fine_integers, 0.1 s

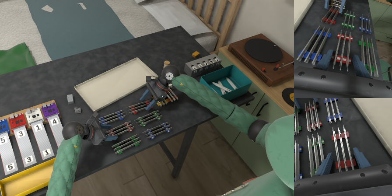R 786 -25 26, -1 60 -80, 100 2 0, 58. L 684 194 26, 9 -80 -60, -99 -11 -1, 58. Camera 43 385 1058, 57 -32 -76, -41 -91 7
78574,-2517,2612,-18279,-18670,-6121,5808,68423,19440,2585,17719,-15860,8919,5788

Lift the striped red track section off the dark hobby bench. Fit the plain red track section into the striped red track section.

78573,-2540,2663,-18283,-18672,-6120,1808,68522,19421,2528,17725,-15859,8918,1788
